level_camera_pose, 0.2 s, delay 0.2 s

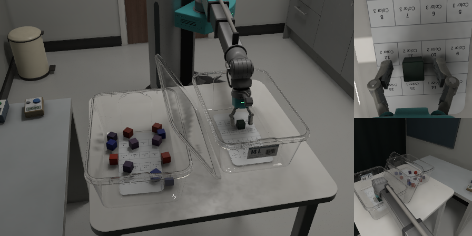R 231 814 1057, 5 93 -37, -99 -1 -16, 53. Camera 1578, 0 60 80, 100 0 0
R558703514505593463401499484053

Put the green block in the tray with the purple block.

R558703514505593463401499484000
